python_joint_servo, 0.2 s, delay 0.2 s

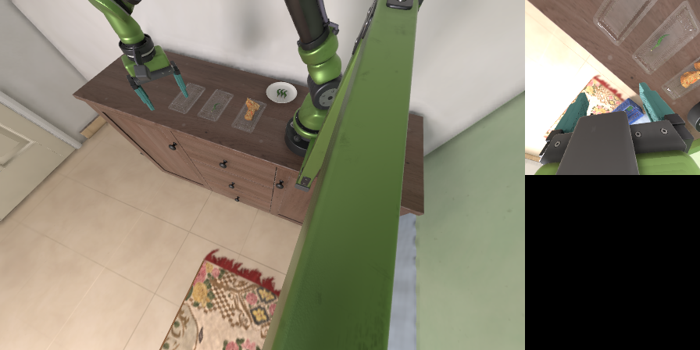R joints -25 26 -10 90 -16 76 30, 430 136 153, 0 0 -100, -61 -79 0, 94. Camera 3 442 525, 16 -41 -90, -93 -37 0
arm.servo_j([-0.439, 0.459, -0.181, 1.571, -0.278, 1.322, 0.519])
arm.gripper.move(0.094)

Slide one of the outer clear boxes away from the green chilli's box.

arm.servo_j([-0.346, 0.548, -0.262, 1.502, -0.220, 1.312, 0.652])
